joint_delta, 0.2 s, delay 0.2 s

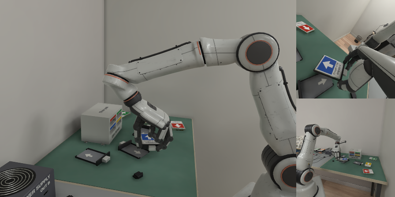R joints -37 19 92 -59 131 121, 444 206 871, 6 -4 -100, -63 -78 -1, 62, tips 21 18 177, 34 113 178, 9 90 178, -15 61 79, -31 59 72. Torso joints 330. Base. Camera -85 690 1251, 73 -62 -27, -63 -77 6

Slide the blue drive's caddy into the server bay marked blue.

R493480528455411404486t504545490i498477497m499480492r500501500l501500500 B500500500
